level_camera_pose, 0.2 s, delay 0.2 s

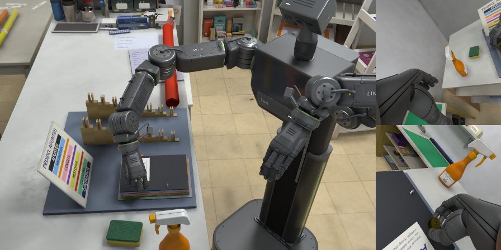R -135 928 787, -1 100 2, 36 2 -93, 17, tips 13 25 104, 20 56 105, 5 55 104, -8 34 55, -18 33 49. L 223 684 649, 0 100 0, 75 0 66, 81, tips 13 10 103, 18 -89 104, 3 -90 105, -11 -90 102, -24 -88 86. Base. Camera 990, 1 66 75, 100 -1 0
R466732447499600502536502407017t500500500i500500500m500500500r500500500l500500500 L556671412500600500575500566081t500500500i500500500m500500500r500500500l500500500 B500500500

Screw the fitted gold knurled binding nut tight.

R467732447500600501448501415000t503527489i498486495m500488495r500500496l501500497
